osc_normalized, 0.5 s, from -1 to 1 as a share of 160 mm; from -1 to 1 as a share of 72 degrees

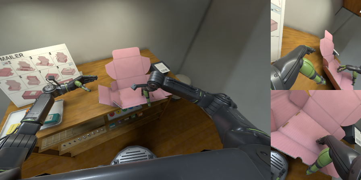R 428 -118 833, -29 -5 -96, 95 14 -29, 96, tips 15 -16 122, 21 103 125, 4 105 125, -13 109 121, -28 106 101. L 555 222 893, -17 -96 -23, -98 18 1, 96, tips 15 16 121, 21 -107 124, 4 -110 124, -12 -111 120, -28 -107 100. Base. Head -7 52. Camera 96 -8 1360, 62 -8 -78, -12 -99 0

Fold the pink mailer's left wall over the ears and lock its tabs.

[0.007, -0.003, -0.015, 0.000, 0.000, 0.000, -1.00, 0.006, 0.018, 0.000, 0.000, 0.000, 0.000, 0.001, 0.015, -0.001, 0.000, 0.000, 0.000, 0.000, 0.000, 0.000, 0.084, -0.098, -0.161, -0.003, 0.001, 0.000, -1.00, 0.000, 0.000, 0.000, 0.000, 0.000, 0.000, 0.000, 0.000, 0.000, 0.000, 0.000, 0.000, 0.000, 0.000, 0.000, 0.000, 0.000, 0.000, 0.000, 0.000]
